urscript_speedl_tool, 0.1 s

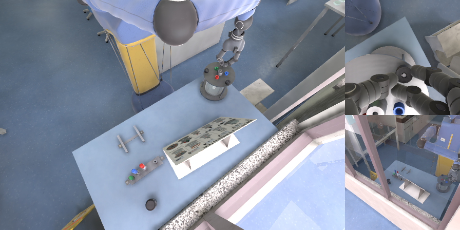R 325 730 692, 0 100 0, 100 0 3, 3, tips 0 -18 176, 15 21 178, -15 -7 171. Base. Camera 922, 0 90 43, 100 0 0

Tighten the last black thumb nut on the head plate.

speedl(in_tool([0.005, -0.008, -0.006, 0.01, -0.01, 0.43]), a=5)
rq_move(255)
set_thumb([0.000, 0.000, 0.013])
set_index([0.000, 0.000, 0.000])
set_middle([0.000, 0.000, 0.000])
set_base([0.000, 0.000, 0.00])
